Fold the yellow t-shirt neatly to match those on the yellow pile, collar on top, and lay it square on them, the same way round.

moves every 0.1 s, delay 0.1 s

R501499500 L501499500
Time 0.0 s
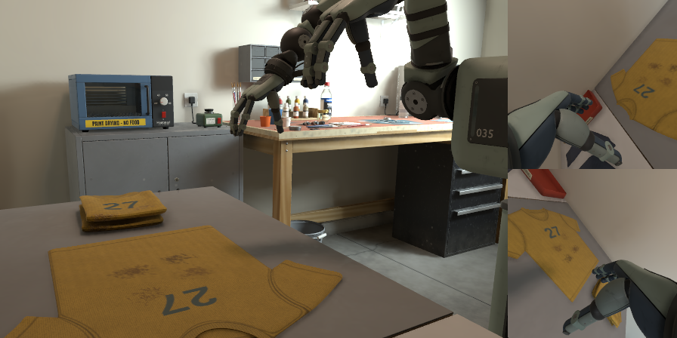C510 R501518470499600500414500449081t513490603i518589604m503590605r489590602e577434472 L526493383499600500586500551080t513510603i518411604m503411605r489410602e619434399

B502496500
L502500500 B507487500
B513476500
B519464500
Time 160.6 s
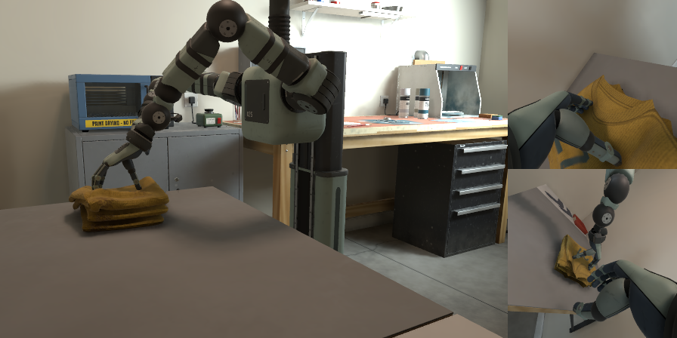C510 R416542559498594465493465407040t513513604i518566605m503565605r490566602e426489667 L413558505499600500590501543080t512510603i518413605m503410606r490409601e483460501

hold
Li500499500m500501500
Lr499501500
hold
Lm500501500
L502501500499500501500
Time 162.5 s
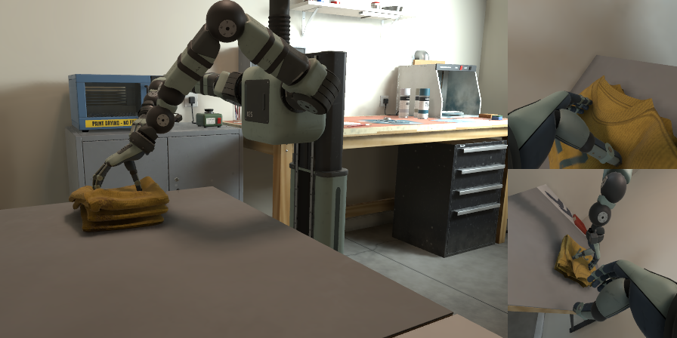C510 R416542559498594465493465407040t513513604i518566605m503565605r490566602e426489667 L414558505494600497590507543080t512511603i518411604m503411605r489410602e483460501

hold
L501501500t501498501
Lm500499500
hold
Lt502497500
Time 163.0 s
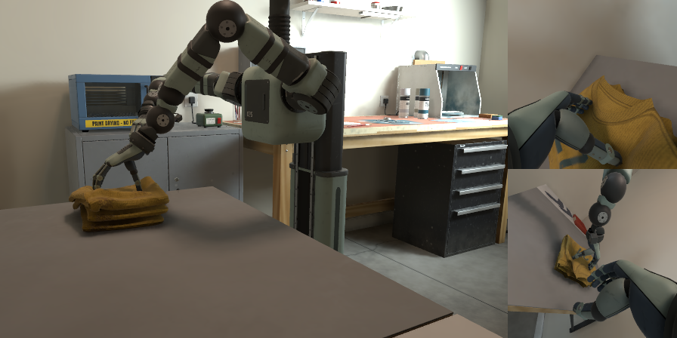C510 R416542559498594465493465407040t513513604i518566605m503565605r490566602e426489667 L414558505494600497590507543080t512511603i518411604m503411605r489410602e483460501

Lr500500499
hold
Lt502497501
Lt501496501
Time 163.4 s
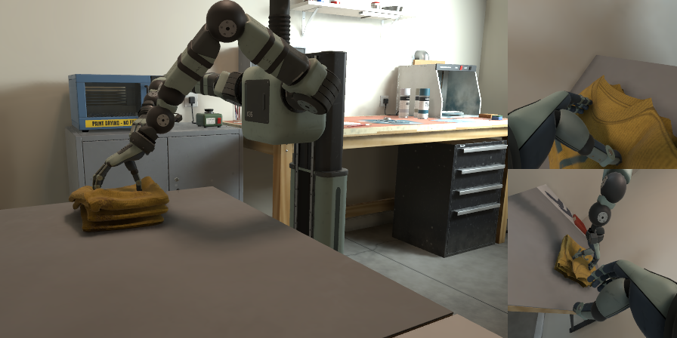C510 R416542559498594465493465407040t513513604i518566605m503565605r490566602e426489667 L414558505494600497590507543080t513510603i518410604m503410605r490410601e483460501

Lt501495502m500501500r500500501
Lt502494501
Lt502494501
Lt502494501
Lt501496501
Lt501498500
Lt501499500
hold
Lt501498500r500501500
hold
Lt500493503i500505501m500502500r500502500
Lt499489502i500508501m500505500r500505500
L502501500i500510501m500508500r500508500
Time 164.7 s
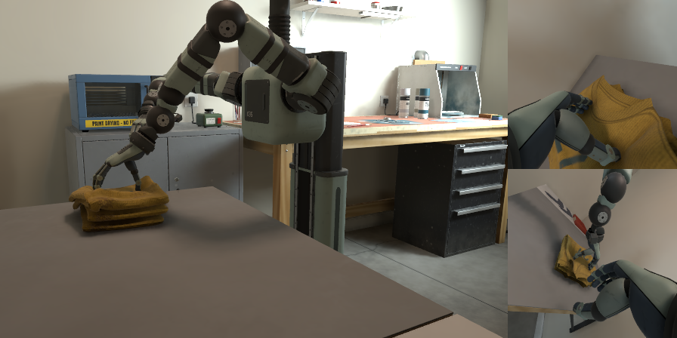C510 R416542559498594465493465407040t513513604i518566605m503565605r490566602e426489667 L414558505494600497590507543080t513507603i518412604m503411605r490410602e483460501

Lt500486500i500510500m500510500r500510500
Lt500488500i500511500m500511500r500511500
L501501499500500500500t500493500i500506500m500511500r500511500
Lt500498500i500505500m500505500r500505500
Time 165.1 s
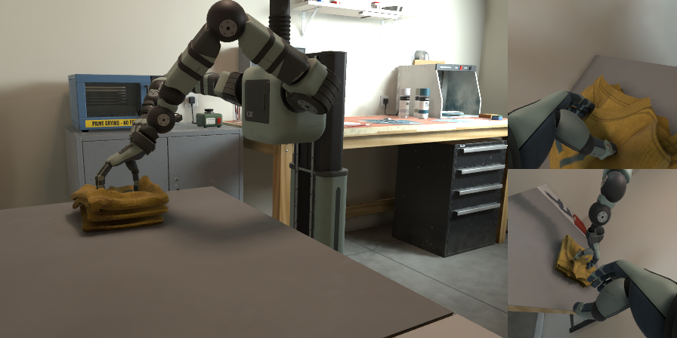C510 R416542559498594465493465407040t513513604i518566605m503565605r490566602e426489667 L414558505494600497590506543063t513499604i518425605m503422605r490422602e483460501

L501501500t500497500i500501500m500501500r500504500
L502500500t500485500i500507500m500502500r500505500
Lt501474498i500512499m500505499
L502501500t502470496i500515499m500507500
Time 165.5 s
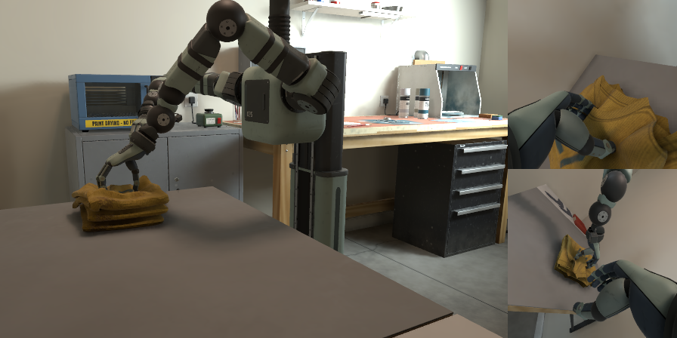C510 R416542559498594465493465407040t513513604i518566605m503565605r490566602e426489667 L414558505495600497590506543056t512496604i518429605m503426605r490429602e483460502

Lt502479496i500512498m500508499r500505500
Lt501493499i500507499m500508500r500508500
L502500500t500501501i500504500m500506500r500510500
L503500501t499504502r500508500
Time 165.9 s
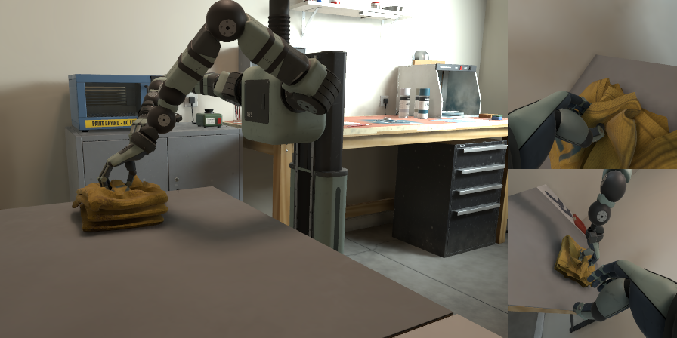C510 R416542559498594465493465407040t513513604i518566605m503565605r490566602e426489667 L414558505495600497590506543020t514471601i518441604m503434604r490434602e483460502

L503501501t499505501i500502500r500506500
L502501500501500499500t499504501m500502500r500504500
Lt500504501i500501500r500503500
hold
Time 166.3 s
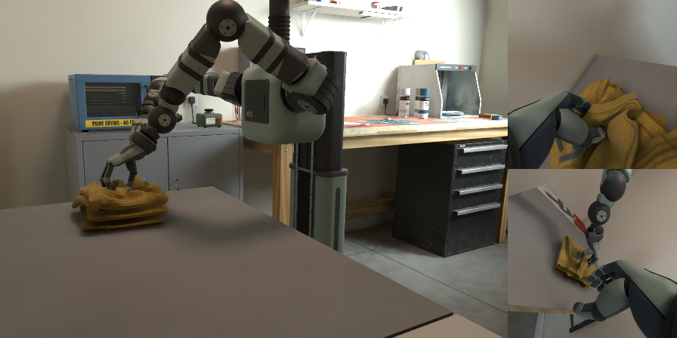C510 R416542559498594465493465407040t513513604i518566605m503565605r490566602e426489667 L415558505495600497590506543022t513475603i518443605m503438605r490443602e483460501

L502501500500500500500t500503501i500500501
Lt499503501
Lr500502500
hold
Li500501500m500502501
Lr500502499
hold
L503502500r500502500
Lr500502500
Lt500501500
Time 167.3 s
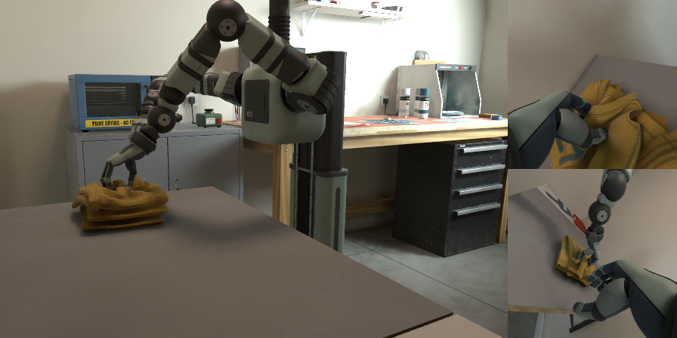C510 R416542559498594465493465407040t513513604i518566605m503565605r490566602e426489667 L415558505495600497590506543023t513477604i517443606m503439606r490446603e483460501

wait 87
L502500500
L502499500501500499500t500505501i500497500m500498500r500496500
L502497500t500513501i500489500m500491500r500490501
L502496500501500499500t500518501i500483500m500486500r500479500
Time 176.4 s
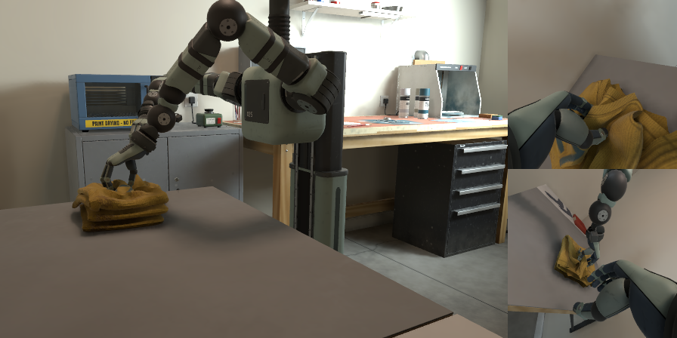C510 R416542559498594465493465407040t513513604i518566605m503565605r490566602e426489667 L415558505495600498590505543027t513479604i517441606m503438606r490444603e483460501

L501495500t500516500i500485500m500487500
L500494499500500499500m500493499r500488499
L501493499
L501493500501500499500t500501500
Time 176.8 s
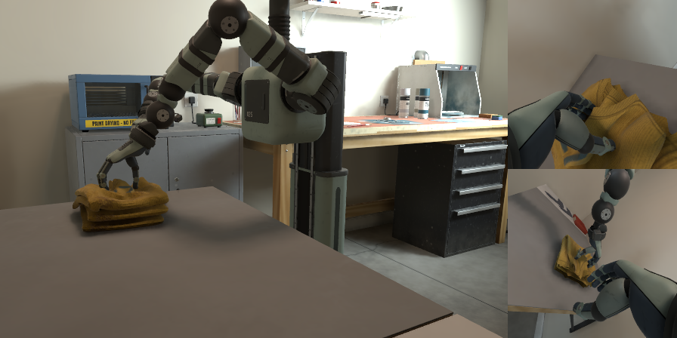C510 R416542559498594465493465407040t513513604i518566605m503565605r490566602e426489667 L415556505497600498590503543059t513497605i518425606m503425605r489425602e484458501

L501493500501500499500
L501492499501500499500
L501492499501500499500
L501492500501500498500
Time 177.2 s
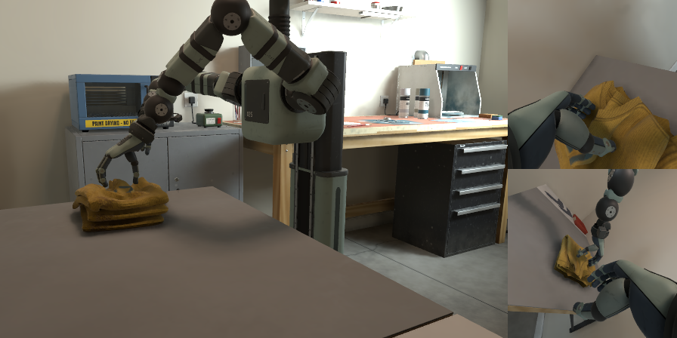C510 R416542559498594465493465407040t513513604i518566605m503565605r490566602e426489667 L415553505499600500590501543060t513497605i518424606m503424605r489424602e486457501

L500492500501500498500
L500492499501500497500
L498491498501500497500
L497490498501500497500
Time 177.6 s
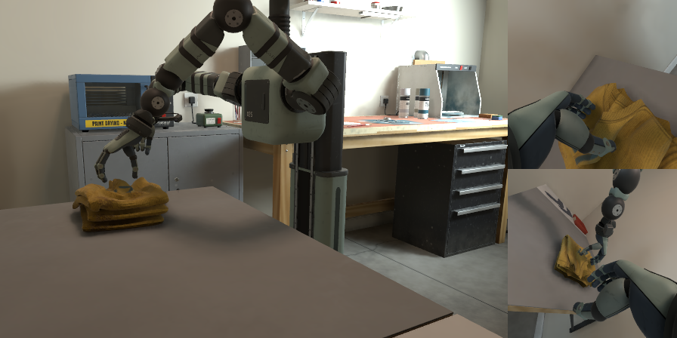C510 R416542559498594465493465407040t513513604i518566605m503565605r490566602e426489667 L414549505503600501590497543060t513497605i518424606m503424605r489424602e487455502

L497490498501500497500
L495489497502500497500
L495490497502500497500
L495490497501500497500
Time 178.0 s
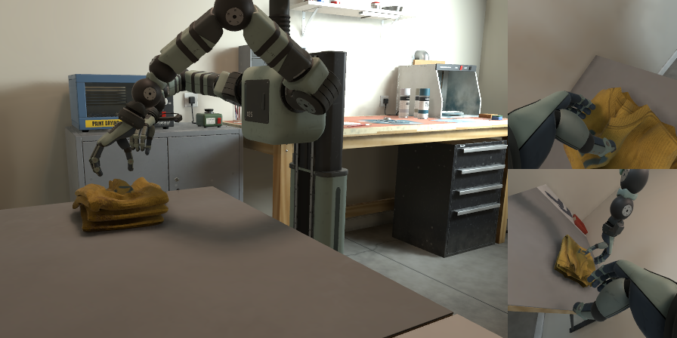C510 R416542559498594465493465407040t513513604i518566605m503565605r490566602e426489667 L412545504507600504590492543060t513497605i518424606m503424605r489424602e487454502

L497493498
hold
hold
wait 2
L501500499
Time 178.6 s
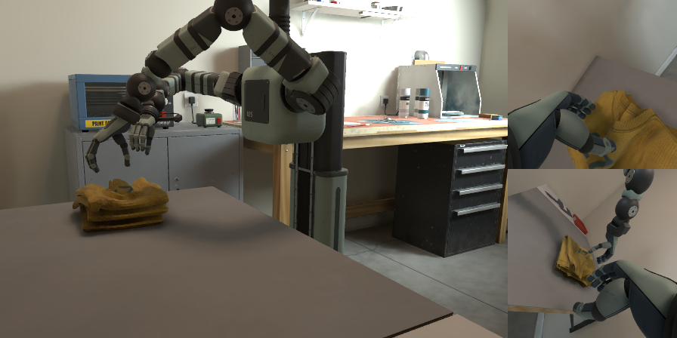C510 R416542559498594465493465407040t513513604i518566605m503565605r490566602e426489667 L411543504510599504590489543060t513497605i518424606m503424605r489424602e487454503

hold
L501500499
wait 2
Lt508509500i500499500m500499501r500499500
Lt512515498m500499500
Lt511521494
Lt512519491
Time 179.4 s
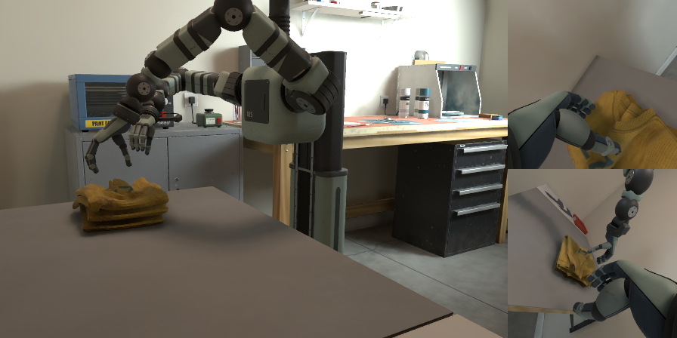C510 R416542559498594465493465407040t513513604i518566605m503565605r490566602e426489667 L411543504510599504590489543069t519505605i518424606m503424605r489424602e487454503

Lt513513492
Lt512507494
Lt510503496
Lt511501496
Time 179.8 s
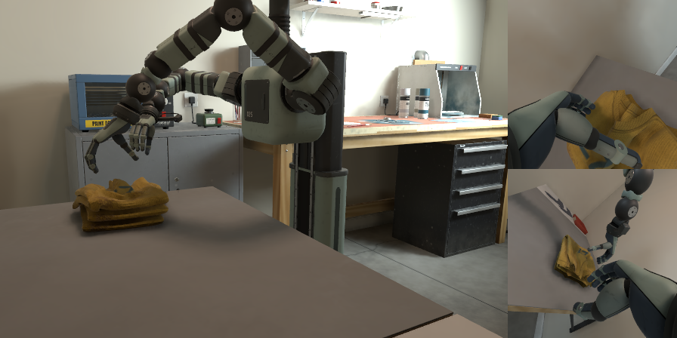C510 R416542559498594465493465407040t513513604i518566605m503565605r490566602e426489667 L411543504510599504590489543080t535524596i518424606m503424605r489423602e487454503

Lt512500496
Lt512499495
Lt512500494
Lt510501494
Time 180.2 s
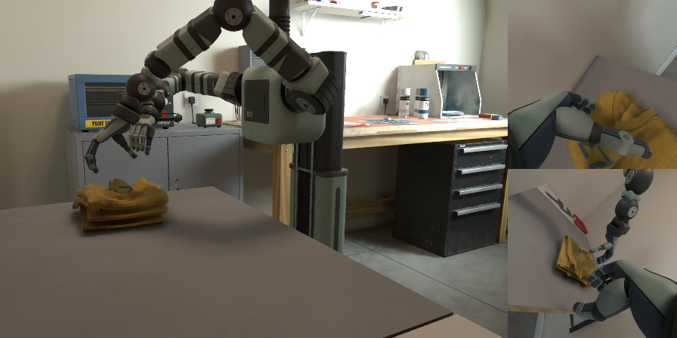C510 R416542559498594465493465407040t513513604i518566605m503565605r490566602e426489667 L411543504510599504590489543080t550522592i518424606m503424605r489423602e487454503

R502499499 Lt508500496
R507500495501503500500 L498499500501500500500t509499495
R512500491501506500500 L494499500501500499500t511499492
R515500489501507500500 L491500500501500498500t511501490
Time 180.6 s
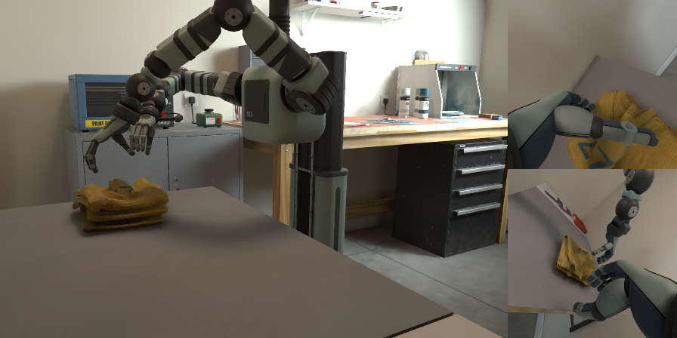C510 R416542559497594465492465407040t513513604i518566605m503565605r490566602e425489666 L410543504510599504590489543080t560520587i518424606m503424605r489423602e486454503

R518500487502508500500 L490500500501500498500t510500490
R519501485502509500500 L489500500501500498500t508499493
R520502484502510500500e485489468 L489500499501500498500t507498494
R520503484502511499500 L488501499501500497500t507498494
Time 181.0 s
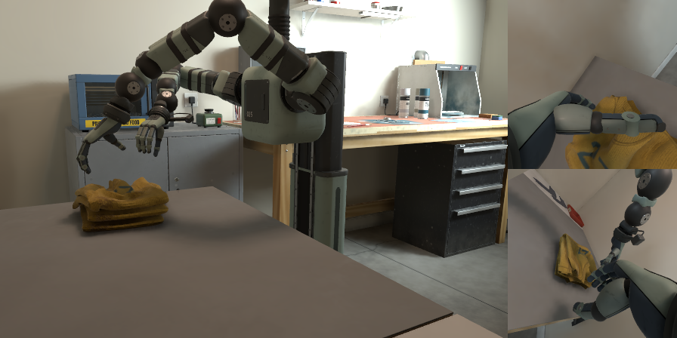C510 R424543553493595469479468407040t513513604i518566605m503565605r490566602e421485658 L405543504513599506589485542080t575518576i518424606m503424605r489423602e483457505

R520503483502512499500 L488501500501500497500t508498491
R520504481502513500500 L488501499502500497500t508498489
R520505480502513500500 L489501498502500497500t508498488
R519505479503513499500 L490503498502500497500t507498490
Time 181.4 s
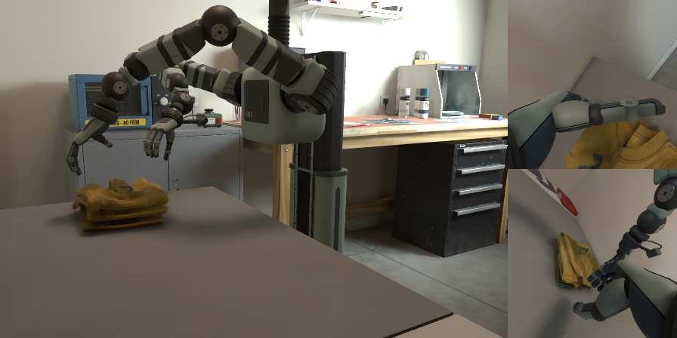C510 R432545546489596473463471412040t513513604i518566605m503565605r490566602e415475635 L399544504518598508589480542077t585513567i518424606m503424605r489423602e478463508

R517506479503513499500 L491504498501500497500t505497493
R516509479502514499500e536478417 L491507498501500497500t505498491
R516513479502514498500 L490510498502500497500t504499491
R514515481502513497500 L492512499502500497500
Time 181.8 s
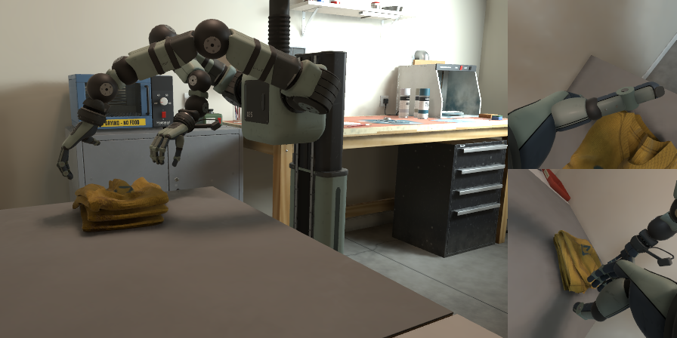C510 R439548536485597480446475420040t513513604i518566605m503565605r490566602e427459597 L395546503523597511587475541072t593509556i518424606m503423605r489423602e473470512

R511515486502512498500 L495512499501500497500
R508513491502510499500 L498511501501500498500
R504511494501507499500 L501508502
R501510496500504500500 L503507503500500500500
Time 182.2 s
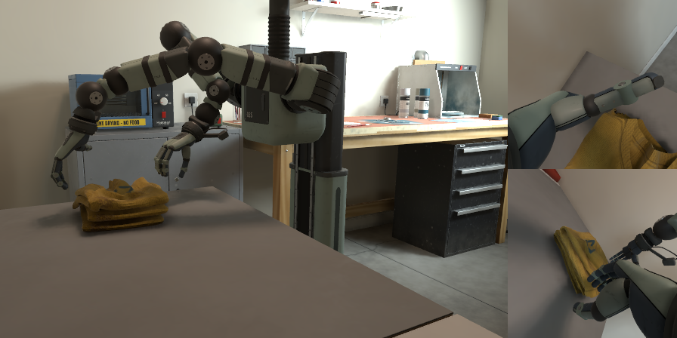C510 R443555530485598485432479430040t513513604i518566605m503565605r490566602e440461577 L392551502527595514586469541071t596508550i518424606m503423605r489423602e469479515

R499509496500503500500 L504506503
R498507497 L505505503
R498506498500501500500 L505503503
R497504498500501500500 L506501503
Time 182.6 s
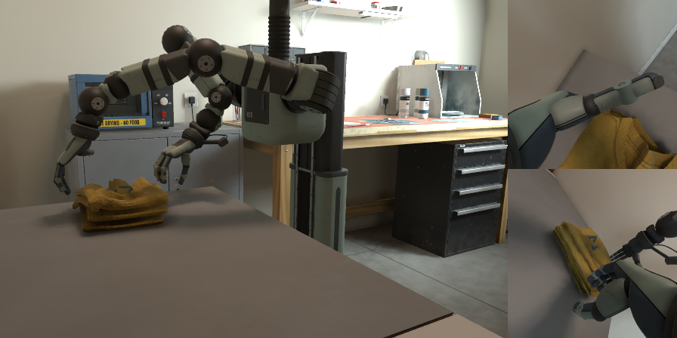C510 R443559528485598486428479433040t513513604i518566605m503565605r490566602e442464573 L393554503528595514586469541071t596508550i518424606m503423605r489423602e469479514

R496501498 L508499504
R495499497 L509498505
R495500497 L509498505
R494500497 L510498505
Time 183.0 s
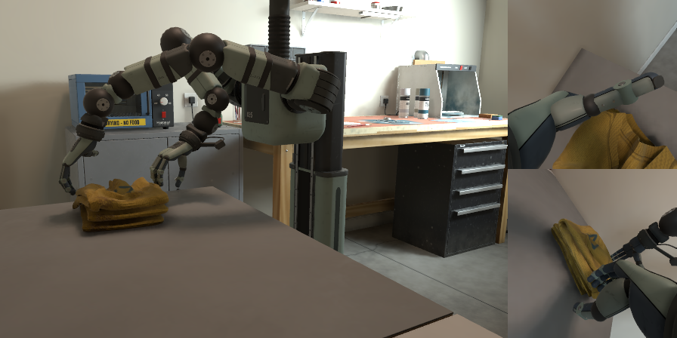C510 R440560526485598487428479434040t513513604i518566605m503565605r490566602e440465573 L395555505527595514586469541071t596508550i518424606m503423605r489423602e471476513

R494500497 L510498505
R495500497 L509498505
R496500498 L507498504
R498500499 L504498502
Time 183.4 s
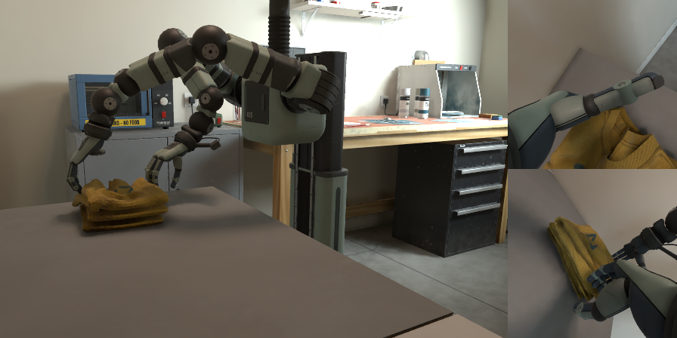C510 R437560525484598487428480434040t513513604i518566605m503565605r490566602e438466575 L399554507527595514586469541071t596508550i518424606m503423605r489423602e473472511

hold
hold
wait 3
L501500502
hold
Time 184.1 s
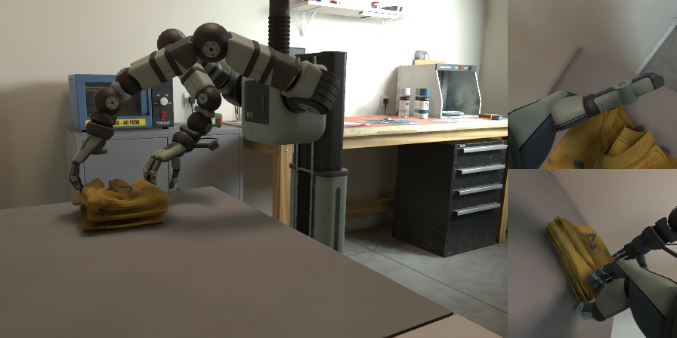C510 R437560524485598486428479434040t513513604i518566605m503565605r490566602e437466576 L400554507527595514586469541071t596508550i518424606m503423605r489423602e473471511

hold
hold
L502499501
R500500500 L503500501
L504500502
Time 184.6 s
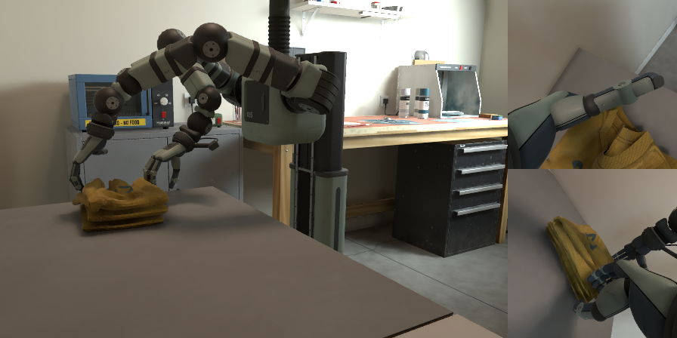C510 R437560524485598486428479434040t513513604i518566605m503565605r490566602e437466575 L400554508528595514586469541071t596508550i518424606m503423605r489423602e473471511

R500501500 L504500502
R500501500 L504500501
L503500501
R500501500 L502500501
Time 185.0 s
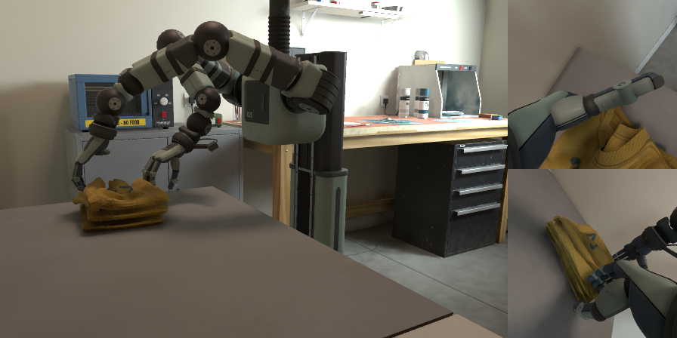C510 R436561524484598487428479434040t513513604i518566605m503565605r490566602e437467575 L401555508527595514586469541071t596508550i518424606m503423605r489423602e474470510

L502501501
R499501500 L503501502
R498501499m500501500 L504501502
R498500499 L505500502
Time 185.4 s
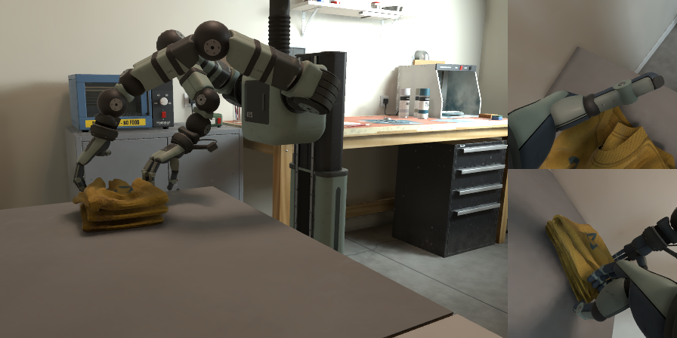C510 R436561524484598486428479434040t513513604i518566605m503565605r490566602e437467576 L402555508527595514586469541072t596508550i518424606m503423605r489423602e474470510

R497500499 L505500503
R496500499r499500500 L505500503
R497500499 L505501502
R497500499 L506501502
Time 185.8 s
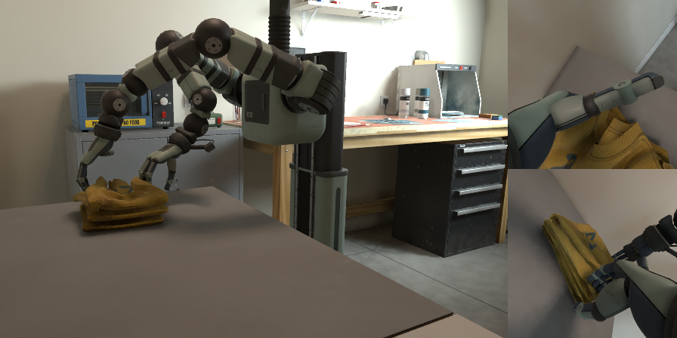C510 R434561523484598486428479434040t513513604i518565605m503565605r489566602e436467576 L403555509527595513586470541072t596508550i518424606m503423605r489423602e475469510

R497500498 L506500503
R497500498 L505500503
R496500499m500501501 L504499502
R497500499r500501500 L504499502
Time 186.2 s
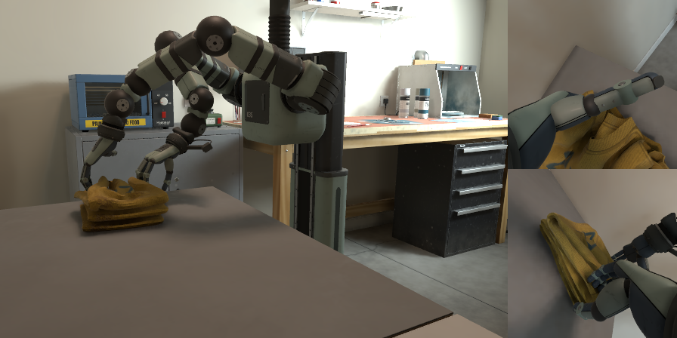C510 R432561522484598486428479434040t513513604i518565605m503565605r489566602e435467577 L405556510527595513586470541072t596508550i518423606m503423605r489423602e475467509

R498500499 L504500502
R498501499
Rm500502500
hold
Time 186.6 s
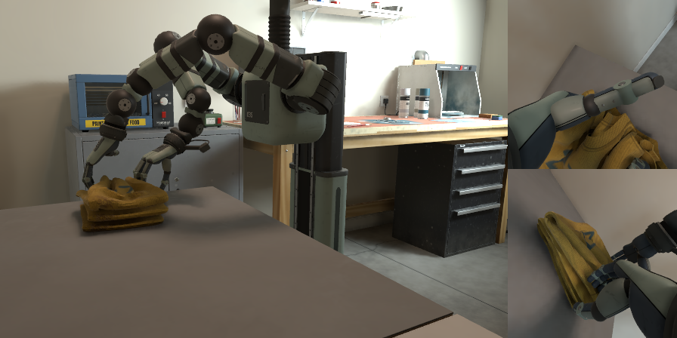C510 R431561521484598486428479434040t513513604i518565605m503565605r489566602e434467578 L406555511527595514586470541072t596508550i518423606m503423605r489423602e476467509

Rr500501500
hold
R501500501
Rr501500500
R501498500 L501498500
R501495500i501501500 L501495500
R502493501i500501500 L500493500
R503491503r499500500 L499491500
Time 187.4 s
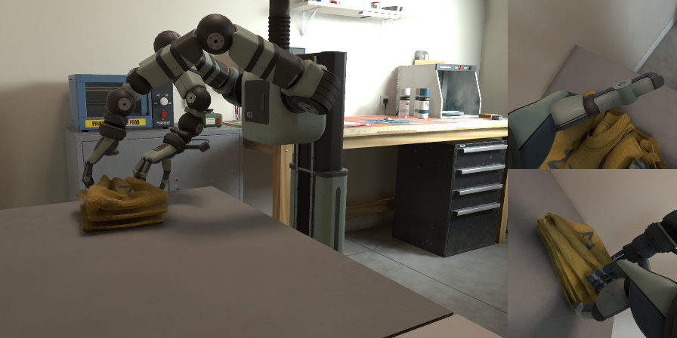C510 R431560521484598486428479434040t513513604i518566605m503566605r490566602e434467578 L406555510527595514586469541072t596508550i518423606m503423605r489423602e476466509

R504489504i500499500m500499500 L496490500
R505488504 L494489500
R504488504 L494489500
R504488505 L494488499
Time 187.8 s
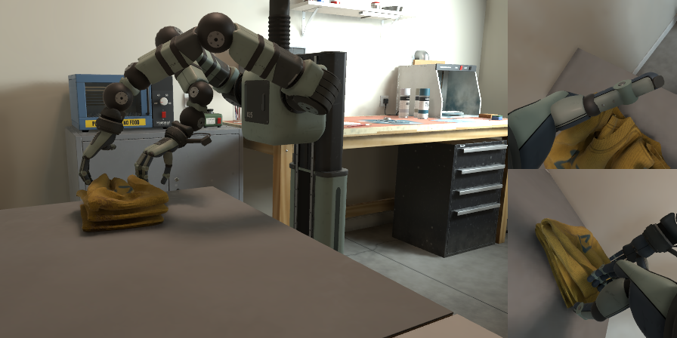C510 R432557522484598486428479434041t513513604i518566605m503566605r489566602e435463580 L405551510528595514586469541072t596508550i518423606m503423605r489423602e476465510

R503487504 L495488500
R503487503 L496488501
R503488503 L497489501
R502489503 L497489501
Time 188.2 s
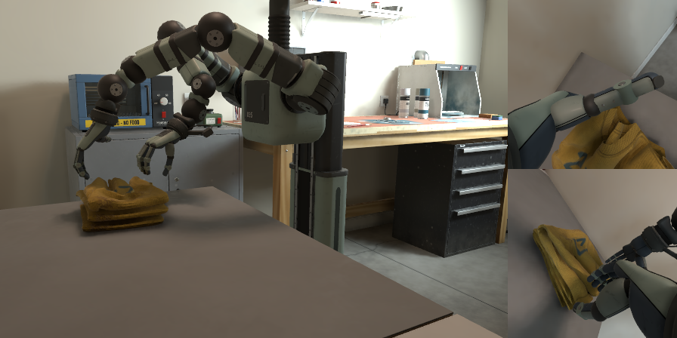C510 R433551524485598486428480434040t513513604i518565605m503566605r489566602e436459583 L401546510527595514586469541072t596508550i518423606m503423605r489423602e476465512

R501490503 L498490501
R501491502 L499492501
R501494501 L500494501
hold
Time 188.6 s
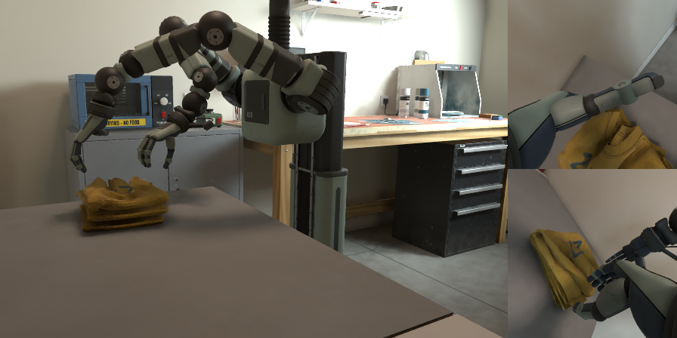C510 R433547525485598486428480434040t513513604i518565605m503566605r489566602e437456585 L400542510527595514586469541072t596508550i518423606m503423605r489423602e476464514

hold
hold
hold
L504500502
L508500503
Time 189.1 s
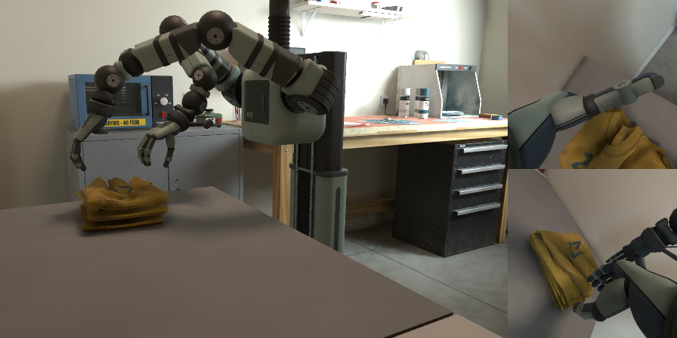C510 R433546525485598486428480434040t513513604i518565605m503566605r489566602e437455586 L400541510527595514586469541072t596508550i518423606m503423605r489423602e476464514

L510500504
L511500504
L511501504
L511502504
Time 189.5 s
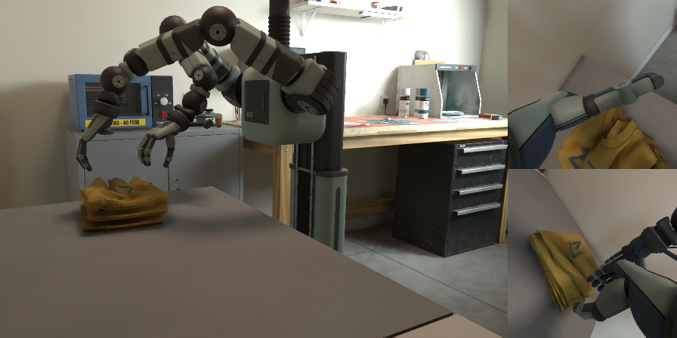C510 R433546525485598486428480434040t513513604i518565605m503566605r489566602e437455586 L404542512527595514586469541072t596508550i518423606m503423605r489423602e478461512

L511504504500500499500
L511504504
L511506504
L510507504
